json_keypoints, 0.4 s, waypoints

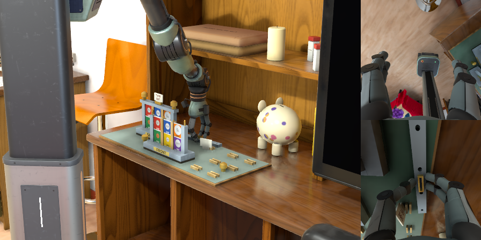R 489 -413 27, 3 -3 -100, 79 -61 4, 17, tips 0 -18 145, 12 16 146, -12 16 146. L 599 164 285, 0 0 -100, 0 -100 0, 126, tips 0 75 145, 12 -74 147, -12 -74 147. Base. Camera -1648 -490 741, 95 7 -29, 7 -100 0
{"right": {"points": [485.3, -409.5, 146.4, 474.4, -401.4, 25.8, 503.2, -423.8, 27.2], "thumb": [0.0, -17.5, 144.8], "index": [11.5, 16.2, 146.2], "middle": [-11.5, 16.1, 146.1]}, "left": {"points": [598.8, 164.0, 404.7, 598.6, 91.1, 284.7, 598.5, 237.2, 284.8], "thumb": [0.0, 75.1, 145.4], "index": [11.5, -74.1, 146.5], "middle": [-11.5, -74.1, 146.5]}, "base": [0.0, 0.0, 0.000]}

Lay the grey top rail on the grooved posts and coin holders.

{"right": {"points": [482.3, -409.6, 186.5, 477.7, -405.5, 66.2, 495.0, -419.0, 67.1], "thumb": [0.0, 13.0, 128.1], "index": [11.5, -6.8, 136.2], "middle": [-11.5, -7.0, 135.4]}, "left": {"points": [599.3, 163.4, 404.5, 599.1, 90.5, 284.4, 599.0, 236.6, 284.6]}, "base": [0.0, 0.1, 0.000]}
